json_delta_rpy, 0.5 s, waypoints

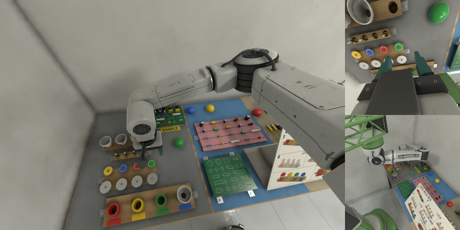R 725 109 125, -1 0 -100, -41 -91 0, 63. Base. Camera 506 152 616, 53 -35 -77, -55 -83 0

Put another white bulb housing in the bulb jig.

{"arm": {"position": {"x": 142.7, "y": 22.3, "z": -23.6}, "rotation": {"roll": 0.1, "pitch": -0.3, "yaw": 0.0}}}
